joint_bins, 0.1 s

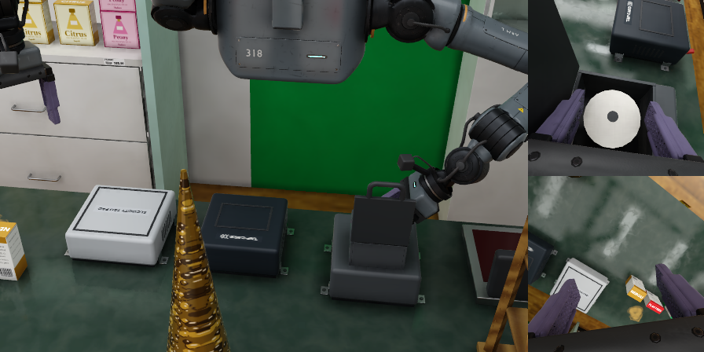R joints 140 -9 130 83 71 49 -18, 535 -379 459, 4 4 -100, 70 -72 0, 94. L joints 1 76 -19 128 -56 14 -143, 313 213 161, 1 -72 -69, -100 -1 0, 75. Torso joints 589. Camera 1388 130 960, -83 -12 -55, -14 99 0

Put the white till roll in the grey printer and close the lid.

128 128 128 128 128 128 128 255 116 146 136 129 143 139 131 204 128
